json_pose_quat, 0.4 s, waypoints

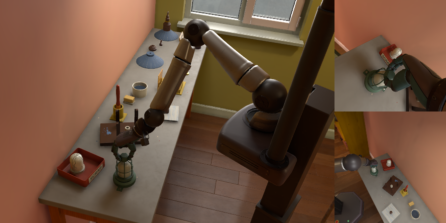R 474 282 135, -1 1 -100, 77 63 0, 23, tips 16 26 124, 23 64 125, 5 65 125, -9 41 57, -21 40 52. Base. Camera -237 965 1134, 48 -64 -61, -76 -64 7
{"arm": {"position": [0.474, 0.282, 0.135], "rotation": [0.005, -0.429, -0.903, -0.002], "gripper": 0.023, "thumb": [0.016, 0.026, 0.124], "index": [0.023, 0.064, 0.125], "middle": [0.005, 0.065, 0.125], "ring": [-0.009, 0.041, 0.057], "little": [-0.021, 0.040, 0.052]}, "base": [0.000, 0.000, 0.000]}

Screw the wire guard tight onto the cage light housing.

{"arm": {"position": [0.476, 0.281, 0.135], "rotation": [0.001, -0.812, -0.583, 0.001], "gripper": 0.009, "thumb": [0.019, 0.064, 0.108], "index": [0.021, 0.046, 0.118], "middle": [0.005, 0.046, 0.116], "ring": [-0.010, 0.043, 0.056]}}
